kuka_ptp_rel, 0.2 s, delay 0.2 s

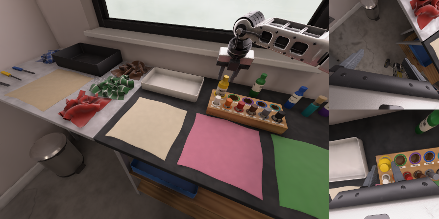R joints 90 48 -86 76 -103 85 54, 577 -335 132, 23 -12 -97, -44 -90 0, 38. L joints 104 106 -80 127 93 -98 -150, 294 441 208, 25 5 -97, 17 -99 0, 110. Torso joints 441. Base. Head -8 45. Camera 121 -11 437, 70 -10 -71, -14 -99 0

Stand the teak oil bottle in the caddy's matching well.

R: PTP_REL {A1 0.89, A2 1.79, A3 0.67, A4 -1.31, A5 -0.12, A6 0.07, A7 -2.77}
R: GRIP(39.0)
L: PTP_REL {A1 0.02, A2 -0.09, A3 0.06, A4 0.07, A5 0.02, A6 -0.09, A7 0.15}
